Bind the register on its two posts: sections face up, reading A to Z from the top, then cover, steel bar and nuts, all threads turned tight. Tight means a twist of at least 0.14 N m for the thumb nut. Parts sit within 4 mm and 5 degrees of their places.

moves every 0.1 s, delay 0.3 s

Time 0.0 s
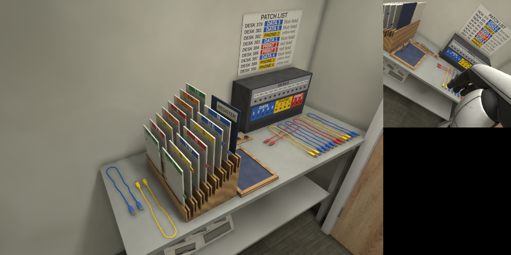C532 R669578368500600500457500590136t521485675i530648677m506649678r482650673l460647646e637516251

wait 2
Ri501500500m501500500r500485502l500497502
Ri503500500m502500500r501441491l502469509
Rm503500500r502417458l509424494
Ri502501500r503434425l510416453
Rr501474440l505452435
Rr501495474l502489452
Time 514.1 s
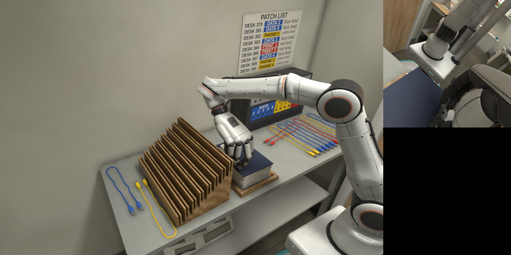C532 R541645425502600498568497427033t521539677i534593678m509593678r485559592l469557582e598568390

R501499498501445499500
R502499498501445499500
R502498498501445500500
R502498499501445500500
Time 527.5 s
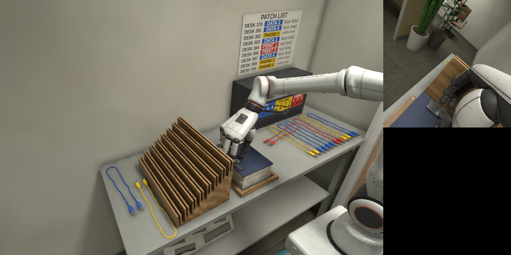C532 R542645425497600499435498424033t521539676i533593678m509594678r486557594l470555585e625557378

Rt500504500m500496500
Rt500498500i500496500m500496500
Rt500501500i501500500m500500501
Rt501506499i500499500m500498500r500500499l501501499
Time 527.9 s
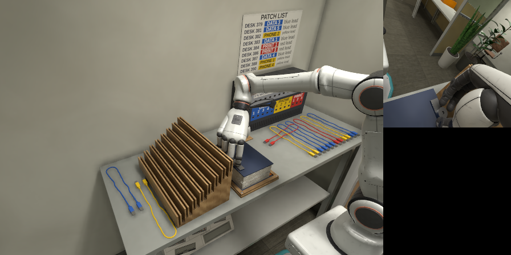C532 R541646425499600497460497409020t521545677i533588678m509586678r486557594l470555585e618559385

Rt501511497i499498499m500497498r500500496l501501496
R501499499500502500500t501512497i499496499m500496498r500500496
R501499499500518500500r500500496l501501496
R501499498500538500500t501511497i500497499m500496498r500500496l501501496
R502499498500547501500r500500496
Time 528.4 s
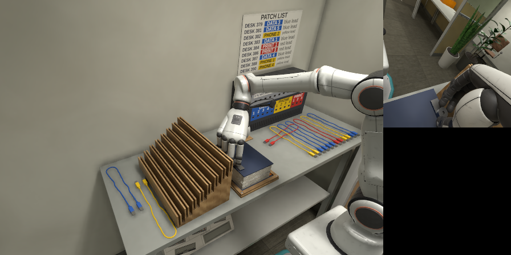C532 R541646425500600497459497409017t521546676i533585677m509584677r486557591l470556582e618559385

R502499498501547501500t503511497m500497499r500501496l500501497
R501499498501544501500r500501496l500501497
R501499498502539502500r499501496l500501497
R501499498502534502500r499501497l500501497
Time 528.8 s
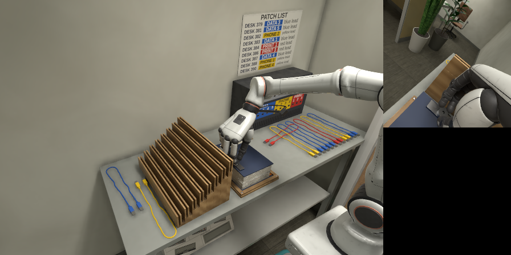C532 R542646425499600497418498443015t520547676i534584677m509583677r486557586l470557577e628556375

R500499499501532501500
R500499499501529500500i499497499r500502498l500501498
R500499499502524500500
R500500499502521501500
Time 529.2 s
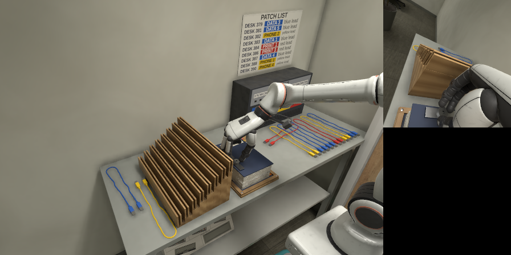C532 R542646425498600498400498497015t520548676i534584677m509583677r486558581l469559574e641555360

R500500499501520501500r499502499
R500499499501520500500
R500500500501520500500
R500500500501520500500
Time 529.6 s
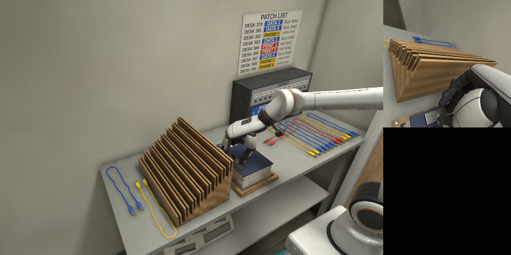C532 R542646425497600500405498532014t520548676i533584677m509583677r486560580l469560572e649557353

R500500500501519500500
R500500500501519500500
R500499500501520500500
R500500500501520500500
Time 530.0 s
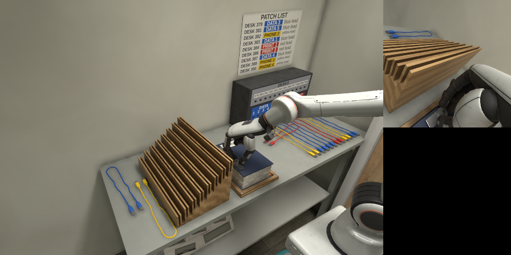C532 R542646425498600500419498559014t520548676i533584677m509583677r485561579l469560572e655558351

R500500500501523500500t503507498
R500500501501526499500t503504499i500499500m500499500r500499502l501499502
R499500501501528499500r500499503l501498503
R499500501501531500500r500499504l501498504
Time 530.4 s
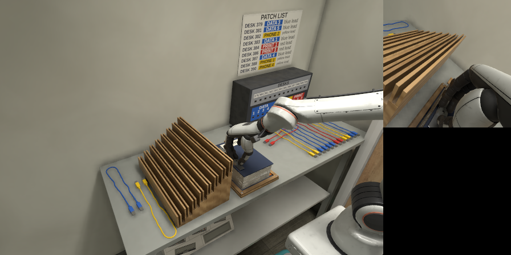C532 R542646425497600501441498581014t521549676i533584677m509583677r485561579l469560572e657558354

R500500501500538499500r500499503
R500500501500544499500l501500502
R499501501501548499500
R500501501500552499500r500500501
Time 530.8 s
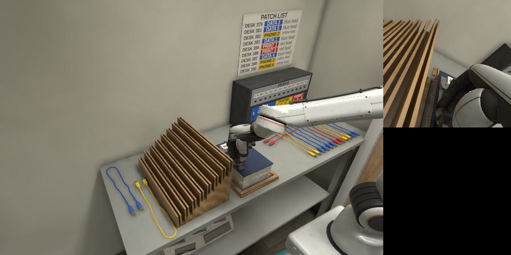C532 R542645425498600502483497599014t522548676i534584677m509583677r486560583l469557576e651556360

R500501502500553498500
R500501502499553498500
R500502501499554499500t500505499
R501502502500555499500
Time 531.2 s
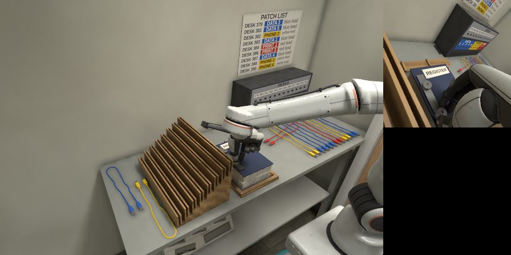C532 R542645425499600503554498584014t522548676i534584677m509582677r486559585l469557577e629555367

R501502502499555499500
R501502502499556499500
R502502502499555499500
R502502501499555500500
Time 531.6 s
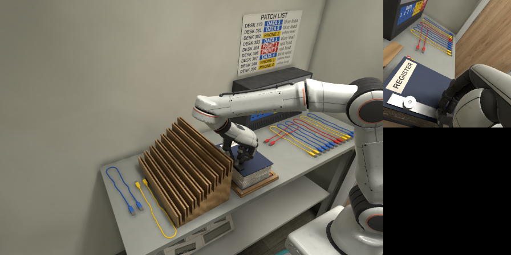C532 R542645424502600502599498517013t520549676i533583677m509582677r486559585l470557577e606561375

R503501501499551500500
R503501501499546500500
R503501500499539500500
R503501500499524501500
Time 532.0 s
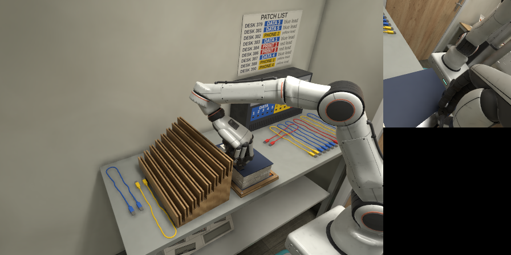C532 R541645425503600500579498439013t519549676i533583677m509582677r486559585l470557577e597567387

hold
hold
R502501499500500500500
Rt501502500
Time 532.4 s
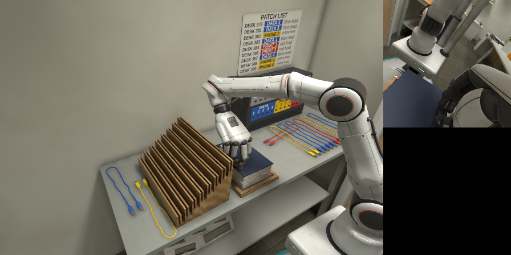C532 R541645425502600498544497410013t519549676i533583677m509582677r486559585l470557577e601567392

Rt500499500
Ri500501500m500501500
Rt500498500i500502500m500502500
Rt500498500i500503500m500503500
Rt500497500i500504500m500504500
Rt502493500i500507500m500509500r500500503l500499502
R502499500t503492501i500506501m500508501l500500504
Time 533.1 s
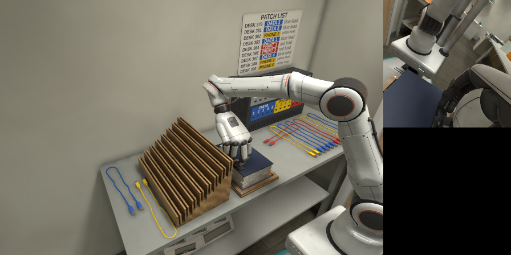C532 R541645425502600498544497410016t519547676i533584677m509583677r486559585l470558577e601567391

Rt502495501i500504501r500500503l500500504
Rt501499501r500500503l500500502
Rt500501500i500501500r500500503l500500502
R501498501
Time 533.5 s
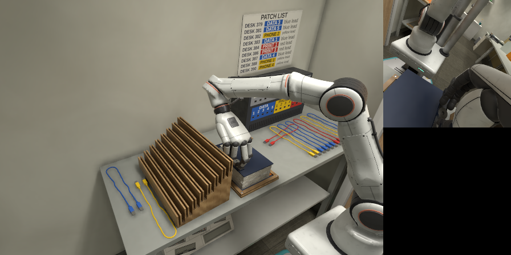C532 R541646425502600497544497410031t520540676i533591677m509592677r486559588l469557579e601567391

R501497501500489500500r500499502l501500502
R501498500500471500500l501499501
R499499499500460500500r500499502l501499501
R499500499500453500500r500499502l501499501
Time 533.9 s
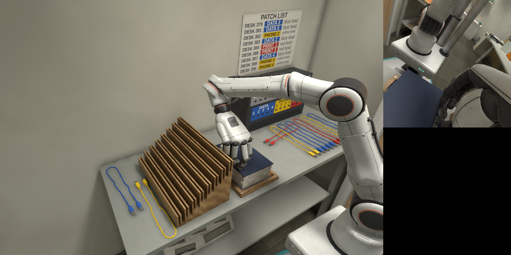C532 R542645425502600498546497411033t521539677i533593678m509593678r486559591l469557583e601567392

R500500498501447500500
R501499497501445499500
R502499498501445499500
R501499499501444499500
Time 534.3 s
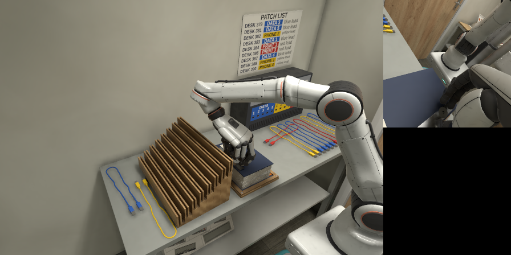C532 R541645425502600499589498455033t521539677i533593678m509593678r486557594l470556584e597568388

R501498498501444499500
R502498498501445500500
R502499498500445500500
R502499498500447500500
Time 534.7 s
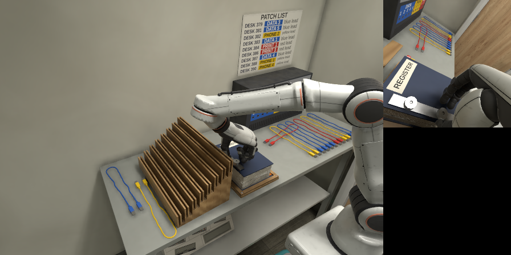C532 R541645425502600501593497536033t521539677i533593678m509593678r486557594l470556584e604562376

R502499499501448501500
R502499499500449502500
R502498499500452502500
R502498499501456502500
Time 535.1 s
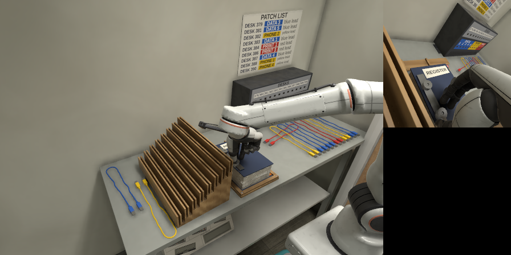C532 R541645425502600502537497593033t521539677i533593678m509593678r486557594l470556584e626556367

R503499499501465502500
R502499499500470501500
R501499500500471501500
R501499501500475502500
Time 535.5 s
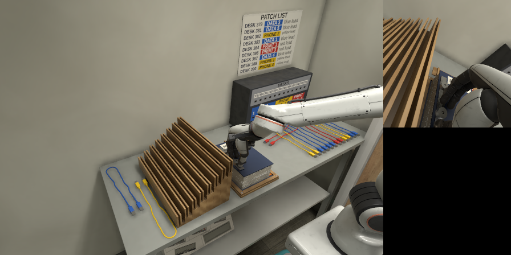C532 R542645424500600502470498595033t521539677i533594678m509594678r486557594l470556584e650556360

R502499501500479502500
R502499501500480501500
R501499501500480501500
R501499501499480501500
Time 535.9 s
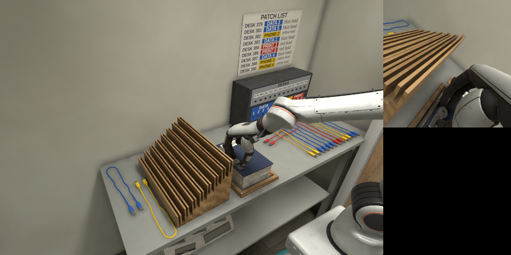C532 R542645424499600502434498576033t521539677i533594678m509594678r486557594l470556584e657558354

R501499501499481501500
R500499501499481501500
R501500500499480501500
R501500501499480501500
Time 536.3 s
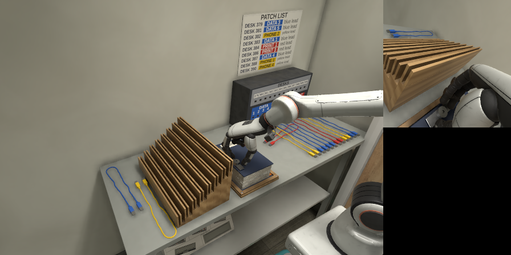C532 R542645424498600501415498553033t521539677i533594678m509594678r486557594l470556584e655558351

R500499501500480501500
R500500501499480501500
R500499501499476501500
R501500501499472500500
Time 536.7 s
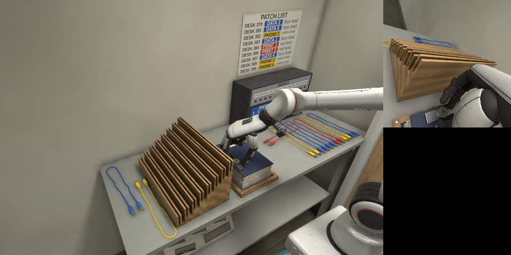C532 R542645425498600501402498521033t521539677i533594678m509594678r486557594l470556584e649557353

R501500501499469500500
R500500501499466500500
R500500501499460500500
R500500501498455499500
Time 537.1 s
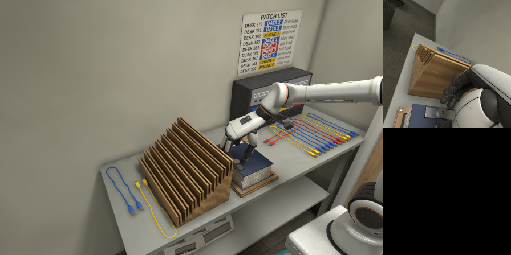C532 R542645425497600500402497480033t521539677i533594678m509594678r486557594l470556584e640555361

R499501501498452499500
R499503500499452499500t500503500i500498500m500497500
R500502499499469498500t500508500i500493500m500495500
R500501499498489498500t500505500i500490500m500495500
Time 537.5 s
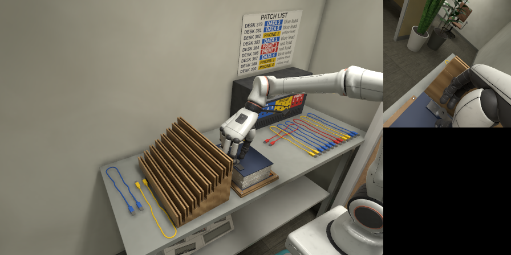C532 R542645425497600499436497423033t521539677i533594678m509594678r486557594l470556584e625557378

Rt500505500i500495500m500495500
Rt500499500i500496500m500495500
Rt500503499i500500499m500499499r500500499
Rt501507498i500498499m500499499r500500497l500500498
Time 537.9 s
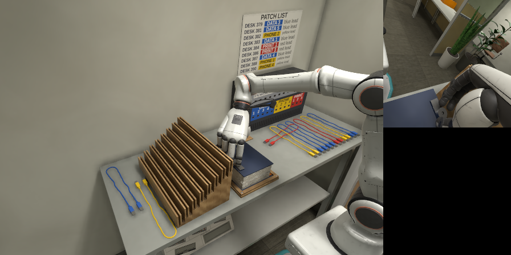C532 R541645425498600497460497408021t521544677i534585678m509588678r486557594l470556584e618559385

Rt501511497i499497499m500498498r500500496l501500496
R501499499500502500500t501511497r500500496
R501499499500519500500t501508498r500500496l501501496
R501499498501538500500t501505499i500498500m500500501r500500496l501501496
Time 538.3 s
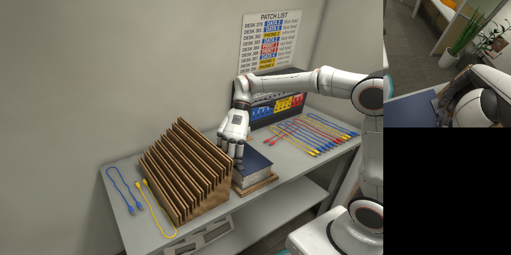C532 R542646425499600497460497409018t521546676i534584677m509585677r486557592l470556583e618559385

R501499498501547500500r500501496l500501497
R501500498501548501500
R501500499501544502500r499502499
R501500499501538502500
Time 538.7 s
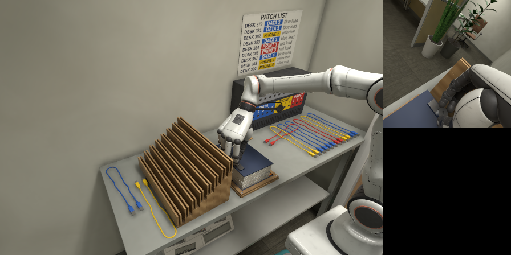C532 R542645425500600497429498430015t520548676i533583678m509584677r486557587l470557578e624557379

R501500499501534501500
R501500499502532501500
R501500499502528501500t502505499i500498499m500499499
R501500500502523500500
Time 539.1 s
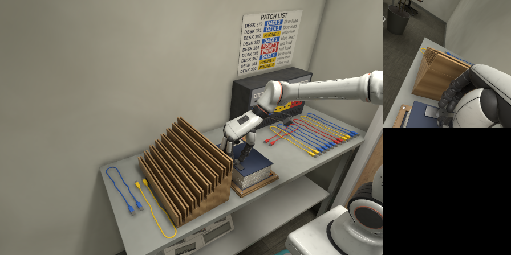C532 R542645425498600497401498485015t520548676i533582678m509584677r486559585l470557577e638555363

R500500500501521500500
R500500500501520500500
R500500500501520500500
R501500500501520500500
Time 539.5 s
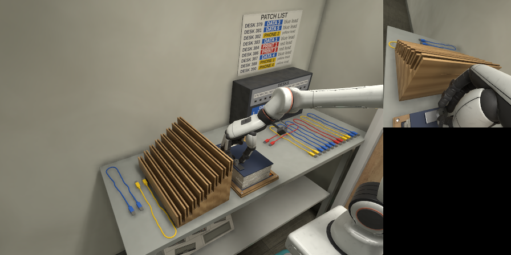C532 R542645425498600499403498525014t521548676i534582677m509584677r486559585l470557577e648556354

R501500500501520500500
R500500500502519500500
R500500500502519500500
R500500500501519500500
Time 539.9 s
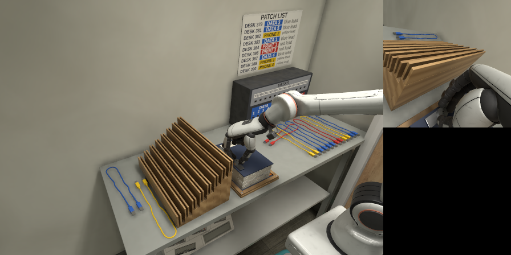C532 R542645425498600500415498553013t521549676i534583677m509584677r486559585l470557577e654558351

R500500501500520500500
R500500501500523499500
R500500501500527499500t502504499
R500501501501528499500t501504499
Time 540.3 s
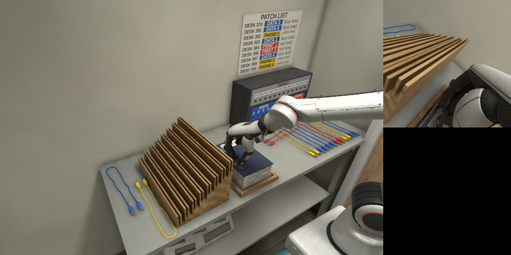C532 R542645425497600501434497575013t521549676i534582677m509584676r486559585l470557577e657558353

R500500501501531499500
R500501501500538499500
R500501501500545499500
R500501500500549498500
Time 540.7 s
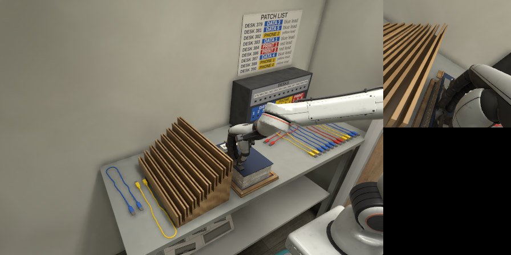C532 R542645425498600502469497595013t521549676i534582677m509584676r486559585l470557577e653557358

R500502500500551498500t502504499
R500503500499553498500t502504499m500499500
R501502500499555499500t502504499r500501498l500501499
R501503501499555499500t502504499i499499500m499498500r500501497l500501498
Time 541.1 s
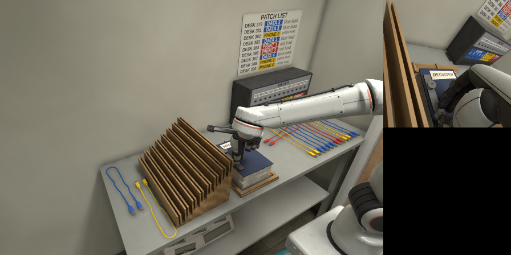C532 R542645425499600504536497593010t520551675i533581677m509584676r486559585l470557577e635555365

R501503501498556499500t502504500i499498500r500501497l500501498
R500503500498556499500t502504499m500498499r500501497l500501498
R500503500498555499500r500501497l500501498
R501503501498555500500t501494503i501504502m501502502r500497512l501497510
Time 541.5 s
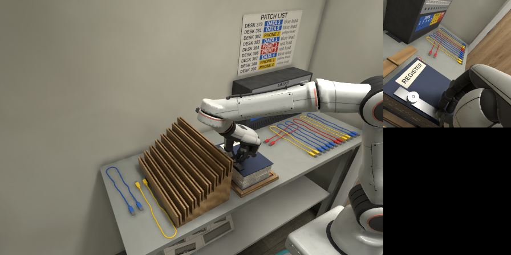C532 R542645425502600503596498527005t520555674i533580677m508582676r486560583l469558575e606561375

R502503501498555500500t502492503i501504501
R502503500498551500500t502491504
R501504500498546501500t503490503
R501504501499539501500t503489503i500501500
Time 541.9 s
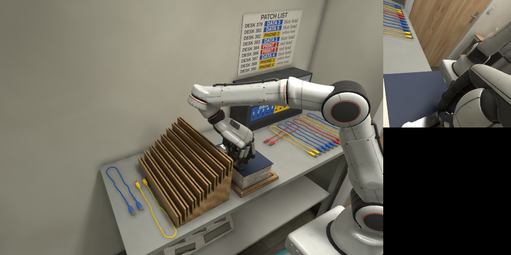C532 R542645425503600501590498456005t520556675i533581678m509583677r486557588l469556580e598566384

R501504501499521501500t503488503
Rt504487503
Rt504487503
R501499500500500500500t503486503
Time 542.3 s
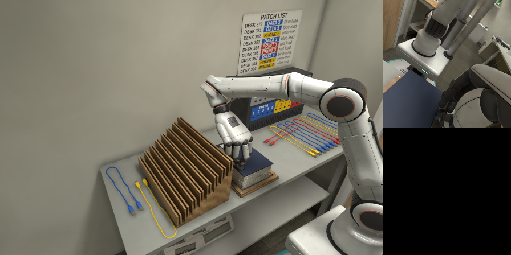C532 R542645425503600499546498411007t520555675i533583678m509584678r486557594l470556584e601567391

hold
Rt501494501
Rt498506499
Rt498508498
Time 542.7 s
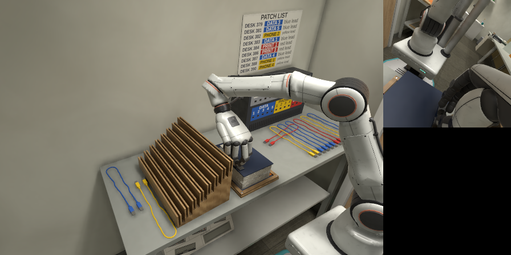C532 R542644424503600500545498411019t523544678i533583678m509584678r486557594l470556584e602566391

R501499500t498504499i500502501m500502500
R501499500t499495499i500508500m500508499
R501498499t500490500i500510500m500510500
R501495499t500493500
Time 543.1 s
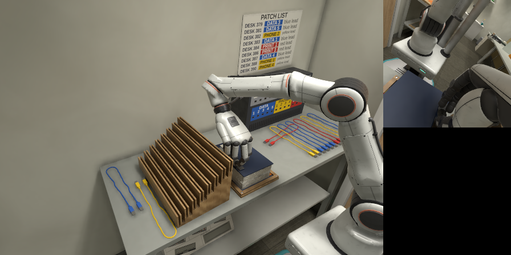C532 R542644425503600499545498411015t522547677i533583678m509584678r486557594l470556584e602567391

R501492500
R501491500
R502492500
R502494499t500501500
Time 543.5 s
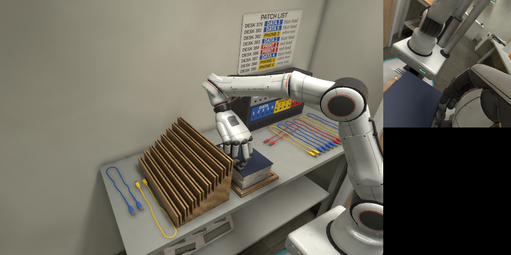C532 R542643424503600499545498411033t521539677i533593678m509593678r486557594l470556584e602567391

hold
hold
hold
R501509501499500501500
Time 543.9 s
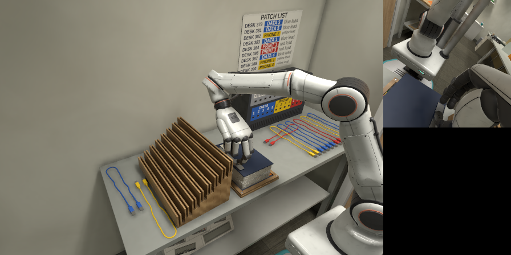C532 R542640424503600499545498411034t521539677i533594678m509594678r486557594l470556584e602566391

R502517502499497502500
R502513502499482501500
R501502500500467501500
R499499499500457500500
R500499498500450500500
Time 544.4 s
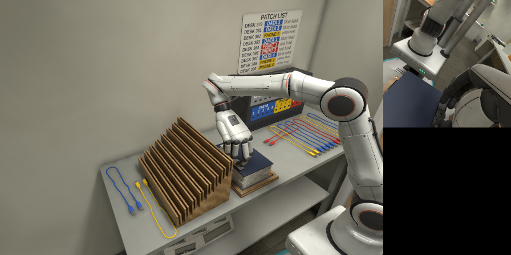C532 R542645425502600498547497412033t521540677i533594678m509594678r486557594l470556584e601567391

R500499498501447499500
R501498498501446499500
R501498498501445499500
R502498499501445500500
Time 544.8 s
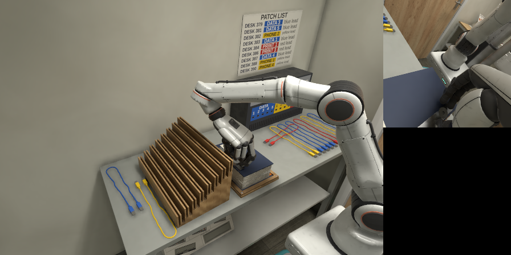C532 R541646425501600498589498455033t521540677i533594678m509594678r486557594l470556584e597567386

R502498498501444500500
R502498498501444500500
R501498498501446500500
R501498499500446501500
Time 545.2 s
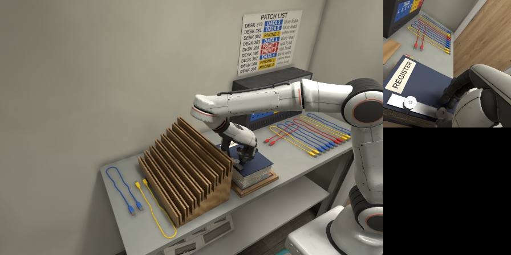C532 R542646425502600500594498534033t521540677i533594678m509594678r486557594l470556584e606561375

R502498499500448501500
R503498499501450501500
R503498499501452502500
R502498500500459502500
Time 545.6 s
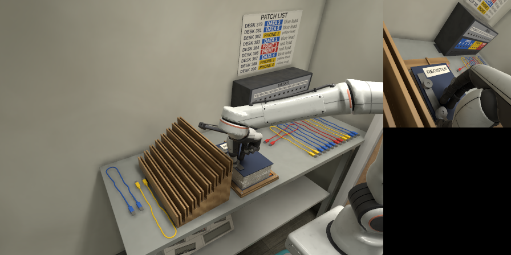C532 R542646424502600501537498593033t521540677i533594678m509594678r486557594l470556584e629555366

R502498500500467502500
R502498500500470502500
R502498500500473502500
R502498501500477502500
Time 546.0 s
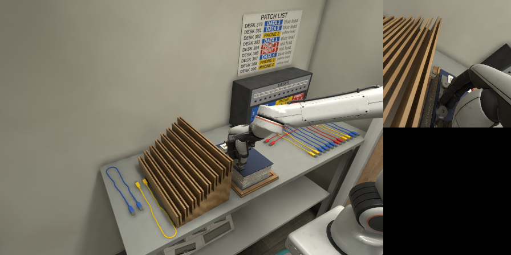C532 R542646424501600502469499595033t521540677i533594678m509594678r486557594l470556584e651556360

R501498501500480502500
R501499501500480501500
R501499501500481501500
R501498502500481501500
